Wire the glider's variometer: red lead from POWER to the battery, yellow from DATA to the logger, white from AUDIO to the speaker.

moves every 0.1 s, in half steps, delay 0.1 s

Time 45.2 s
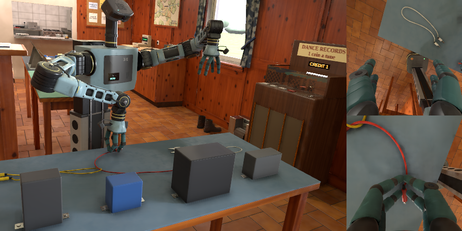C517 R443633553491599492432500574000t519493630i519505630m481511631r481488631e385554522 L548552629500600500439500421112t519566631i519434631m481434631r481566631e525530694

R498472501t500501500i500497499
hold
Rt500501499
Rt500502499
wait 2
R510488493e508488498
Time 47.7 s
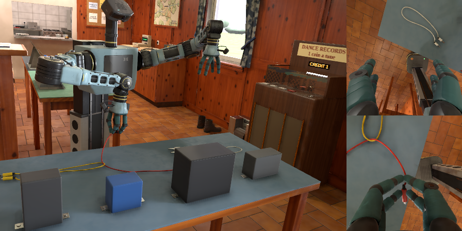C517 R443616563491599492432500574000t519492631i519506631m481511631r481488631e388548522 L549552629500600500439500421112t519566631i519434631m481434631r481566631e525530694

B515505500
B524508500
B533511500
R504500501500500500500 B540513500
B546516500
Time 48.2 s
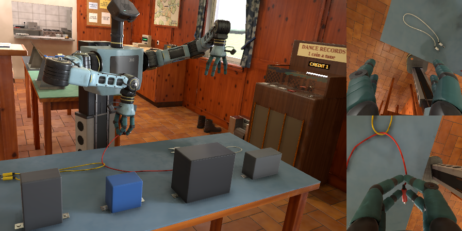C517 R456616559491599492432500574000t519492631i519506631m481511631r481488631e401548518 L562552625500600500439500421112t519566631i519434631m481434631r481566631e538530689

B550517500
B554518500
B557519500
B559520500
R500500500 B559520500
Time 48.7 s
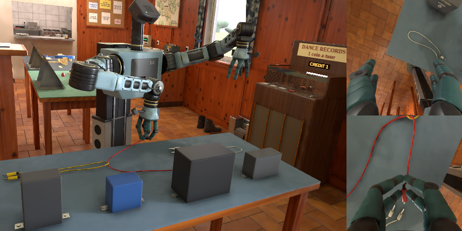C517 R480616551491599492432500574000t519492631i519506631m481511631r481488631e423548510 L586551616500600500439500421112t519566631i519434631m481434631r481566631e559530682

B558520500
B555519500
B551517500
B546515500
B541514500
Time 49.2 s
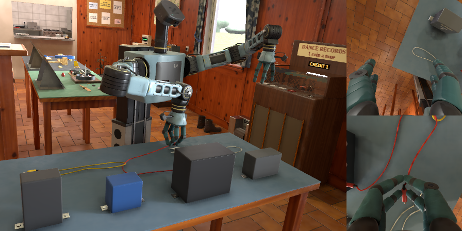C517 R509616541491599492432500574000t519492631i519506631m481511631r481488631e451548500 L615552607500600500439500421112t519566631i519434631m481434631r481566631e588530672

B534511500
B526509500
B517506500
B509503500
hold
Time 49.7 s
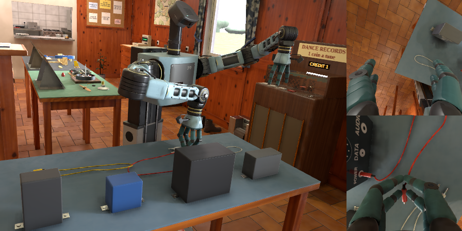C517 R523616536491599492432500574000t519492631i519506631m481511631r481488631e468548495 L629552602500600500439500421112t519566631i519434631m481434631r481566631e605530667

hold
hold
hold
hold
hold
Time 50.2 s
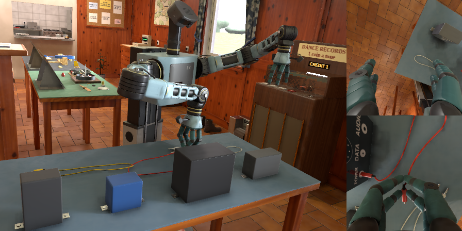C517 R523616536491599492432500574000t519492631i519506631m481511631r481488631e468548495 L629552602500600500439500421112t519566631i519434631m481434631r481566631e605530666

hold
hold
hold
hold
R493490490502510501500
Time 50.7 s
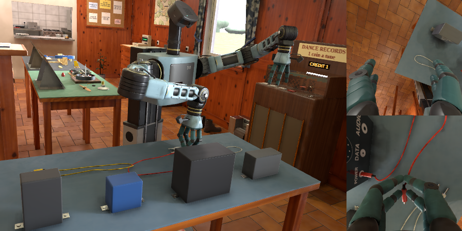C517 R523616536491599492432500574000t519492631i519506631m481511631r481488631e468548495 L629552602500600500439500421112t519566631i519434631m481434631r481566631e605530666

R486478479505522503500
R475462464507538504500
R465452452510552505500
R456442440512564507500
R450434433514570506500
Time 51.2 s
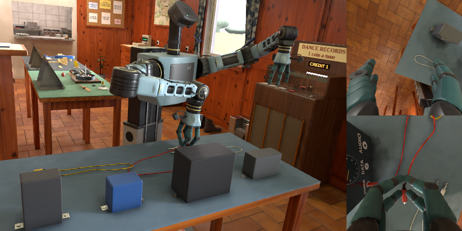C517 R519611530488599498449495586000t519492631i519506631m481511631r481488631e461547495 L629552602500600500439500421112t519566631i519434631m481434631r481566631e605530666

R443430431516574506500
R437428433518576505500
R437428433518578503500
R439428432519578501500
R447430424518578499500
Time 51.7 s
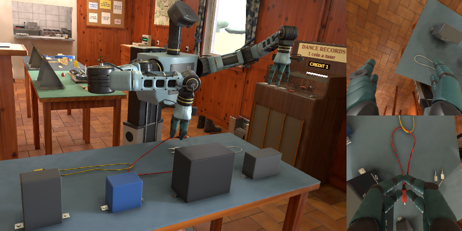C517 R509597517489598516497483599000t519492631i519506631m481511631r481488631e440548500 L629552602500600500439500421112t519566631i519434631m481434631r481566631e605530666

R459436416518578497500
R479448406518578497500
R500464400515578496500
R523482398515578494500
R534500403512576490500
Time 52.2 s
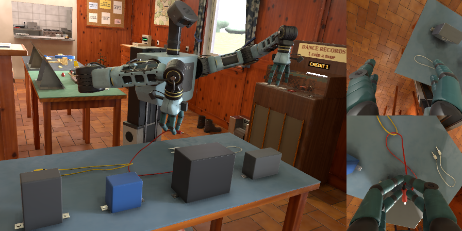C517 R504586500505595530546471584000t519492631i519506631m481511631r481488631e430549506 L628552602500600500439500421112t519566631i519434631m481434631r481566631e605530666

R535522419510566491500
R528540438506554492500
R517548464503534495500
R508546483
R503538497
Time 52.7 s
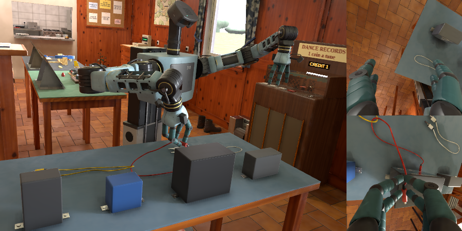C517 R510592486521592532572463559000t519492631i519506631m481511631r481488631e431550505 L629552601500600500439500421112t519566631i519434631m481434631r481566631e605530666

R501528502
R501520502
R499514502
hold
hold
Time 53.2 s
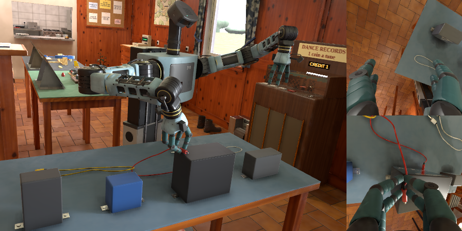C517 R510597486522592531573463558000t519492631i519506631m481511631r481488631e431550505 L629552602500600500439500421112t519566631i519434631m481434631r481566631e605530666

hold
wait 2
Rt500500499i500500499m500495498r500505498
R501498502t500496500i500505500m500500499r500500499
Rt500493501i500509501m500503500r500497500
Rt500494501i500508501m500503500r500497500
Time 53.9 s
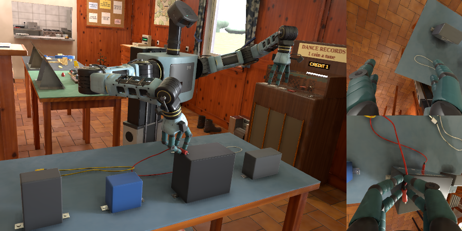C517 R510597486522592531573463558002t519490630i519508630m481513631r481488631e431550505 L629552602500600500439500421112t519566631i519434631m481434631r481566631e605530666

R499498502r500497500
hold
Rr500499500
hold
hold
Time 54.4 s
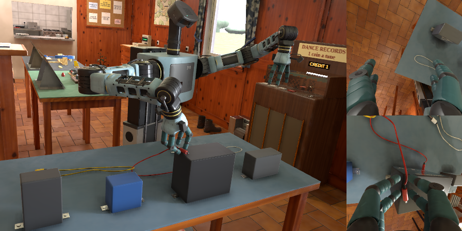C517 R510597486522592531573463558013t519485631i519515631m481515632r481485631e431550505 L629552602500600500439500421112t519566631i519434631m481434631r481566631e605530666

hold
R495500510499504498500
R490502517497506497500
R484502523494508495500
R482502526494508495500
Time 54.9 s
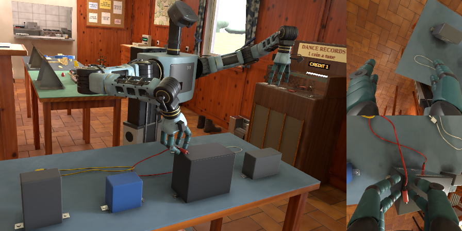C517 R509597487524593529574463557013t519485631i519515631m481515632r481485631e428551507 L629552601500600500439500421112t519566631i519434631m481434631r481566631e605530666

R487502520497506497500
hold
hold
hold
hold
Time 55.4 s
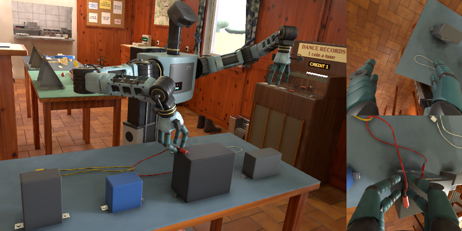C517 R508598489526593527575463555013t519485631i519515631m481515632r481485631e425551509 L629552602500600500439500421112t519566631i519434631m481434631r481566631e605530666

hold
Rt500497500i500502500m500485494r500515494
hold
Rm500486494r500514494
Rm500486493r500514493
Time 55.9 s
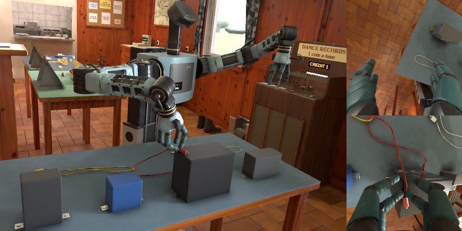C517 R508598489526593528575463555017t519483631i519516631m481509629r481491629e425551509 L628552602500600500439500421112t519566631i519434631m481434631r481566631e605530666

hold
hold
hold
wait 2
R492486515e494506508
R482474530498502501500e484510517
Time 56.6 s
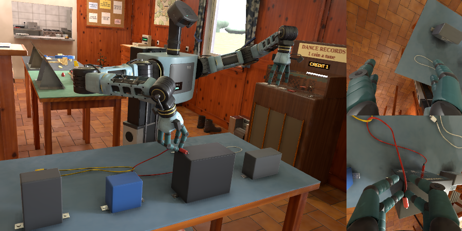C517 R508598489526593528575463555018t519482631i519517631m481509629r481491629e425551509 L629552602500600500439500421112t519566631i519434631m481434631r481566631e605530666

R467472559497504503500e466518533
R460478586495506506500
R473494614494506508500
R497506628492508509500
R542518623491508511500
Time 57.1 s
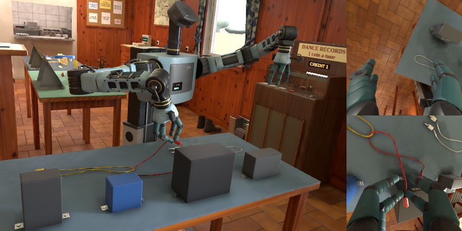C517 R503594500525594524577466554018t519482631i519517631m481509629r481491629e419554515 L628551602500600500439500421112t519566631i519434631m481434631r481566631e605530666

R581528608491510511500
R612534593493510510500
R626536584493510510500
R632536581492508509500e665468407
R632536581492508509500e686464423
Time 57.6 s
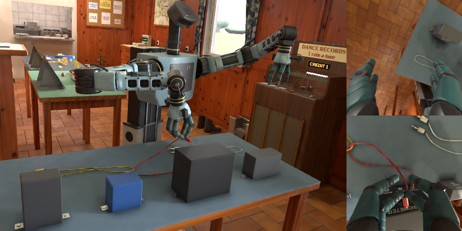C517 R517599520518597516583476551018t519482631i519517631m481509629r481492629e430550506 L629552601500600500439500421112t519566631i519434631m481434631r481566631e605530666

R632536581492510509500e698470445
R632536581492510509500e701474467
R632536581492510509500
R633538580492510509500
R633536580491510507500
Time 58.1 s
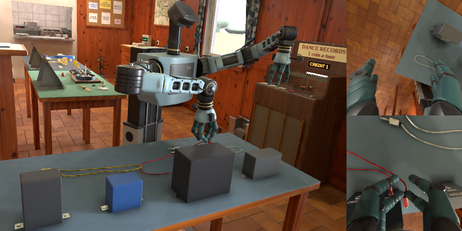C517 R545607537510599509588486546018t519482631i519517631m481509629r481492628e476544495 L629552602500600500439500421112t519566631i519434631m481434631r481566631e605530666

R633536580491510507500
R633536580491510507500
R632538581492510509500e657516584
R630542577492510509500e647524599
R626548570494510508500e631530608
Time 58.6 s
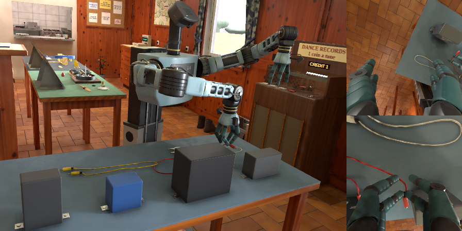C517 R568614550504600504591495541018t519482631i519517631m481509629r481492628e504546505 L629552602500600500439500421112t519566631i519434631m481434631r481566631e605530666

R608558548495508506500e599538596
R582566524
R551564504
R529552492
R512534490
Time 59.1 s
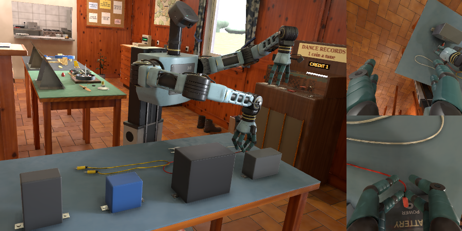C517 R588625559498600501593501537018t519482631i519517631m481509629r481492628e523553522 L629552602500600500439500421112t519566631i519434631m481434631r481566631e605530666

hold
hold
hold
R498500501
hold
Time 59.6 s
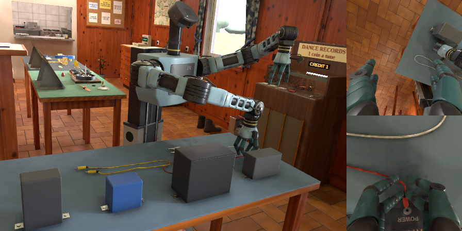C517 R590630557500600501593500537018t519482631i519517631m481509629r481492628e524556524 L629552602500600500439500421112t519566631i519434631m481434631r481566631e605530666

R498500499497500497500
R499502498493498496500
R501502496490498495500
R502500493
R502500491
R502498491
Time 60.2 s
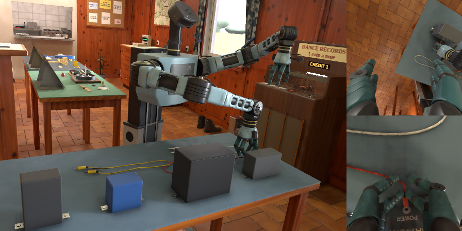C517 R591630557502600497593499538018t519482631i519517631m481509629r481492628e524555524 L629552602500600500439500421112t519566631i519434631m481434631r481566631e605530666

R502500491
R502498491
hold
hold
hold
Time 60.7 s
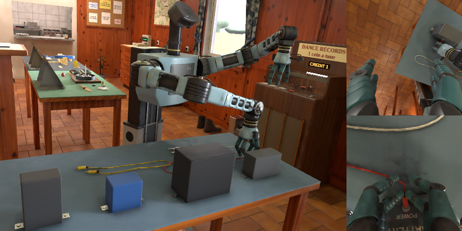C517 R591630556502600496593499538018t519482631i519517631m481509629r481492628e524555524 L629552602500600500439500421112t519566631i519434631m481434631r481566631e605530666

hold
R500500492500498500500
R502500487502496501500
R505498482
R507498479
R506498477500498500500
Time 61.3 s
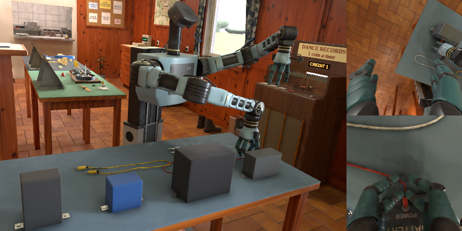C517 R592630555502600497592500539018t519482631i519517631m481508629r481492628e524556524 L629552602500600500439500421112t519566631i519434631m481434631r481566631e605530666

R508500477
hold
hold
hold
hold
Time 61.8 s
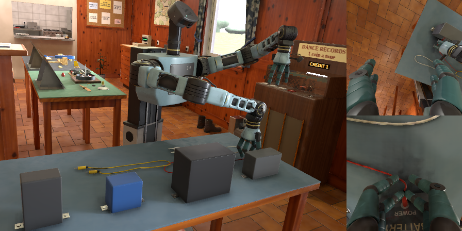C517 R593630553501600498592500540018t519482631i519517631m481508629r481492628e524556524 L629552602500600500439500421112t519566631i519434631m481434631r481566631e605530666

R504500484
L499500496
R503500482
R505500482
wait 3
R501502487
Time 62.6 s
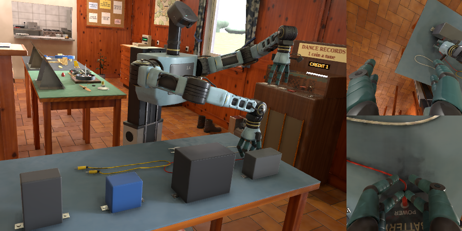C517 R593630553501600498592500540018t519482631i519517631m481508629r481492628e524556524 L628552603500600500439500421112t519566631i519434631m481434631r481566631e605530665

R498502494
R496502499
R492500502
R493500504
R493500504
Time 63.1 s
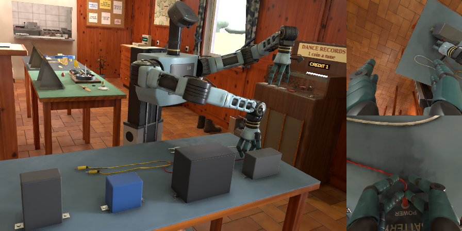C517 R592630553501600497592500540018t519482631i519517631m481508629r481493628e524556524 L629552602500600500439500421112t519566631i519434631m481434631r481566631e605530666

hold
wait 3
R498498499
R501498496
R504500491
R504500486r500511495
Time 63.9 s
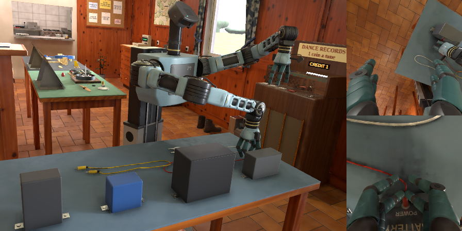C517 R592630554501600497592500540018t519482631i519517631m481507629r481494628e524556524 L629552602500600500439500421112t519566631i519434631m481434631r481566631e605530666

R504500484
R506500484
Re504494505
hold
hold
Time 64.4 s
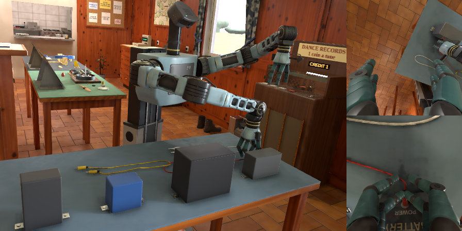C517 R593630553501600498592500540018t519482631i519517631m481506628r481494627e524556524 L629552603500600500439500421112t519566631i519434631m481434631r481566631e605530666

hold
hold
R500500494t500499500i500502500m500511503r500489504
R498498499m500518504r500482505
R496498501500500500500m500520504r500481504
Rm500511502r500484502
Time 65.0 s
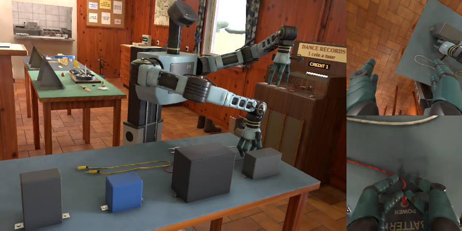C517 R593629553501600497592500540020t519481631i519518632m481513630r481488630e524555524 L629552602500600500439500421112t519566631i519434631m481434631r481566631e605530666

Rm500501500r500498500
R493494506m500497499r500504499
R492482509m500496499
R489464512500502500500
R475444514500508500500r500502500
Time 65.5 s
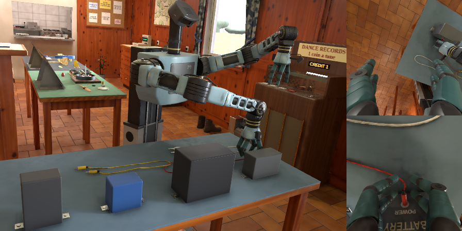C517 R593629554501600498592500540021t519481631i519519632m481521631r481479631e524555524 L629552602500600500439500421112t519566631i519434631m481434631r481566631e605530667

R456432515502516499500
R427438506502528501500
R401452495504536501500e439466434
R380470482505542503500e425468428
R370486475505544503500e414478427
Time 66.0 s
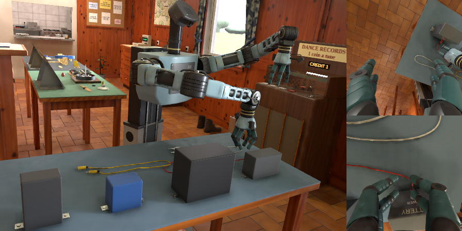C517 R581617555502600498597499526021t519481631i519519632m481519631r481481631e515547514 L629552602500600500439500421112t519566631i519434631m481434631r481566631e605530666

R367494472505546503500e405484430
R364498470505546503500
R364500470505546503500
R366500470505546503500
R371500473505544503500
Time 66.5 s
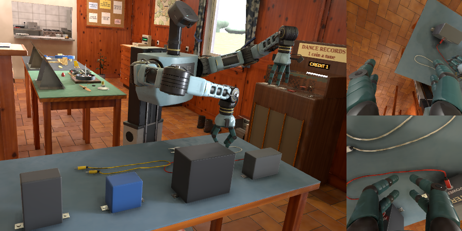C517 R556616549502600501600498496021t519481631i519519632m481519631r481481631e495545500 L629552602500600500439500421112t519566631i519434631m481434631r481566631e605530666

R378500475505540503500
R396500478503528503500
R416500483501518502500
R445502489501508502500
hold
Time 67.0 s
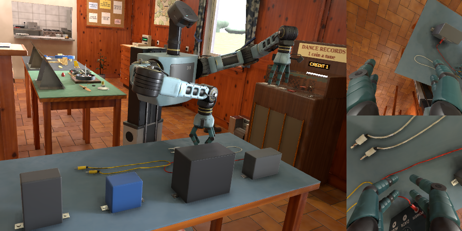C517 R537616545502600503597499475021t519481631i519519632m481519631r481481631e478545496 L629552602500600500439500421112t519566631i519434631m481434631r481566631e605530666

R487500499
hold
hold
hold
B496499500
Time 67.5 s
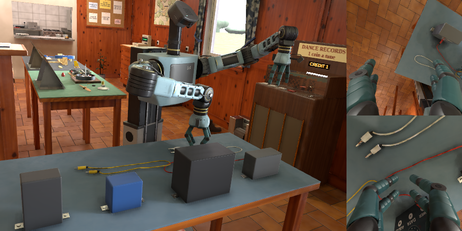C517 R533616544501600503597500474021t519481631i519519632m481519631r481481631e474546495 L629552602500600500439500421112t519566631i519434631m481434631r481566631e605530666

B484498500
B467496500
B455495500
B450494500
B455494500
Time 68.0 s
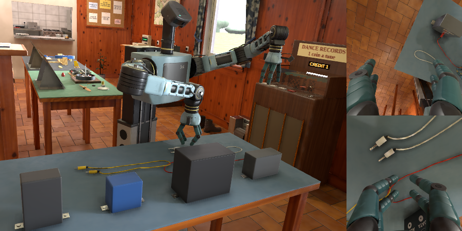C517 R521616551501600503597500474021t519481631i519519632m481519631r481481631e465546501 L617552609500600500439500421112t519566631i519434631m481434631r481566631e595530672

B467496499
B485498499
hold
hold
hold
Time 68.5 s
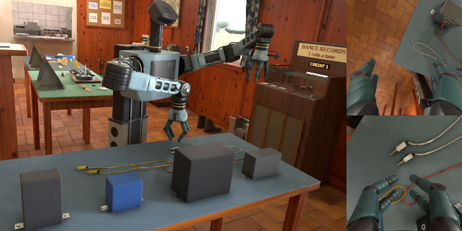C517 R512616557501600503597500474021t519481631i519519632m481519631r481481631e453546508 L607552614500600500439500421112t519566631i519434631m481434631r481566631e583530678

hold
hold
hold
hold
hold
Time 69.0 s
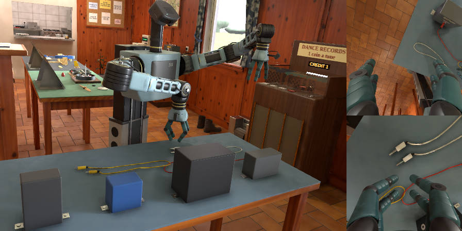C517 R511616557501600503597499474021t519481631i519519632m481519631r481481631e453546508 L607551614500600500439500421112t519566631i519434631m481434631r481566631e583530679

R482500489500506500500
R460498478501514498500
R441498455501526498500
R431498435504534499500 L494496502
R426500409504542499500
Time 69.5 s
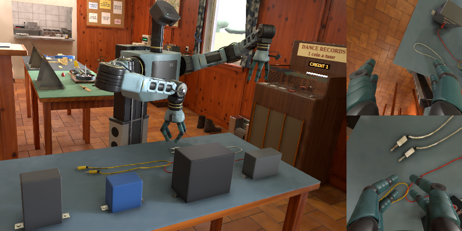C517 R506616553503600504594499466021t519481631i519519632m481519631r481481631e445547507 L607552614500600500439500421112t519566631i519434631m481434631r481566631e583530679

R419500392504546499500
R409500387502548499500
R397500388502548499500
R385498398502546499500
R377498406502544499500e365530601
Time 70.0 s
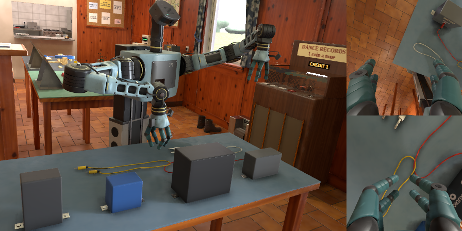C517 R490616532506600506579499439021t519481631i519519632m481519631r481481631e415551515 L607552614500600500439500421112t519566631i519434631m481434631r481566631e583530678

R368498419502544499500e375532615
R362500432502544499500e390532625
R355500446502546499500e405526633
R352502457502548499500e418522640 L499500502
R351506468502550499500e434514640
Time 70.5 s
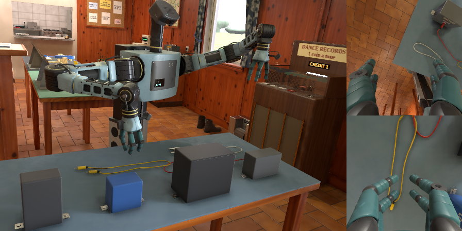C517 R462616516510599506555499416021t519481631i519519632m481519631r481481631e386558543 L607552614500600500439500421112t519566631i519434631m481434631r481566631e583530678

R359516474502548499500e453512626
R387536476502542499500e472508591
R421554477500532500500e486506554
R454560484500520500500e497502520
R478554490e499502504
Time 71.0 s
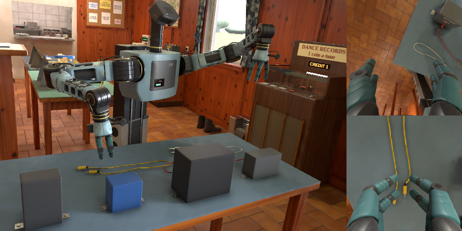C517 R442622511512599504532500405021t519481631i519519632m481519631r481481631e380560560 L607551614500600500439500421112t519566631i519434631m481434631r481566631e583530678

R491536498
R496518501
hold
hold
hold
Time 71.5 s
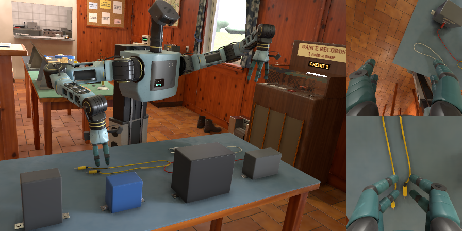C517 R440628510512599504530500405021t519481631i519519632m481519631r481481631e380560561 L607552614500600500439500421112t519566631i519434631m481434631r481566631e583530678

hold
R495510497
R491520496
R488532495501502502500
R488538495
R493536498
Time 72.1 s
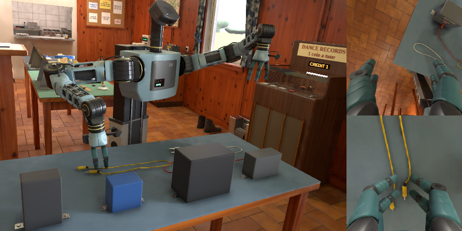C517 R439631509512599504529500404021t519481631i519519632m481519631r481481631e380560560 L607552614500600500439500421112t519566631i519434631m481434631r481566631e583530678

R496534499
R498524501e501510498
R499518502e500508500
hold
hold
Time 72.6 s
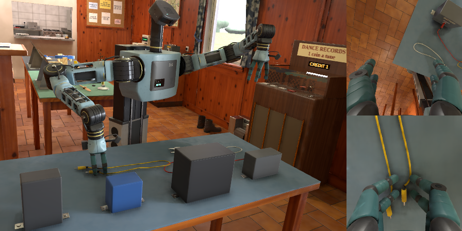C517 R439637509511599504529500404021t519481631i519519632m481519631r481481631e380561558 L607552614500600500439500421112t519566631i519434631m481434631r481566631e583530678

hold
hold
Rt500505500i500494500m500495500r500505500
hold
Rt500506500i500494500r500505500
Rt500506500i500494500m500495500r500505500
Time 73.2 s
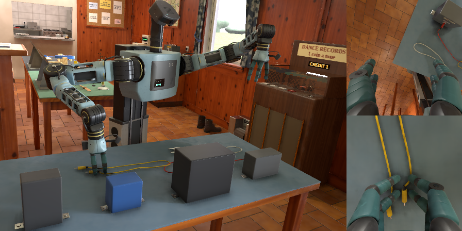C517 R439637509511599504529500404011t519486631i519513632m481516631r481484631e380561558 L607552614500600500439500421112t519566631i519434631m481434631r481566631e583530678

Rt500506500i500494500m500495500r500505500
Rt500506500i500494500m500495500r500505500
Rt500506500i500494500m500495500r500505500
Rt500502500i500498500m500499500r500501500
Rt500503498i500494497m500495498r500506498
